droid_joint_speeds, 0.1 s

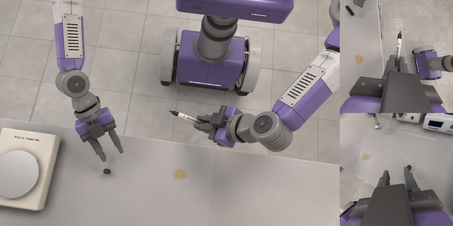R joints 45 59 37 71 -4 25 -70, 665 -304 83, 63 43 -64, 56 -83 0, 42. L joints 5 68 32 60 -11 63 -89, 554 -62 110, -18 -61 -77, -96 28 0, 15. Torso joints 205. Camera 732 -129 850, -26 -3 -97, -14 99 0

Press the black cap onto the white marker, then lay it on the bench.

[-0.10, 0.17, -0.14, -0.38, 0.04, -0.05, 0.17, 0.56, 0.00, 0.00, 0.00, 0.00, 0.00, 0.00, 0.00, 1.00, 0.000]
